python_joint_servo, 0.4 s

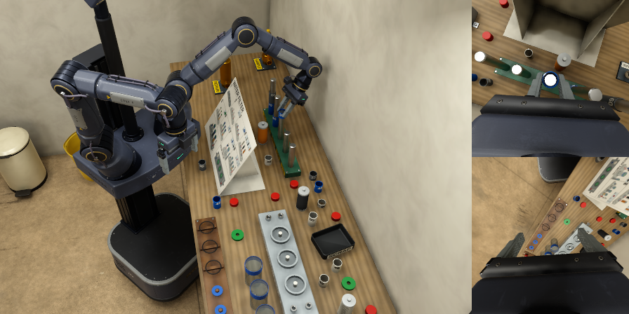R joints -45 18 -25 80 -11 91 21, 425 -132 434, 0 0 -100, 0 100 0, 110. L joints 40 38 -7 70 3 89 22, 376 479 182, -22 -50 -84, -91 41 0, 31. Torso joints 574. Base. Camera 1163 -708 1416, -45 51 -73, 76 65 -2
right.servo_j([-0.787, 0.305, -0.442, 1.399, -0.198, 1.589, 0.364])
right.gripper.move(0.110)
left.servo_j([0.693, 0.658, -0.125, 1.217, 0.045, 1.558, 0.377])
left.gripper.move(0.031)
torso.move(0.574)
base.move(0.000, 0.000, 0.000)

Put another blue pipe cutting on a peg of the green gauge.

left.servo_j([0.722, 0.768, -0.129, 1.227, 0.051, 1.437, 0.345])
left.gripper.move(0.000)
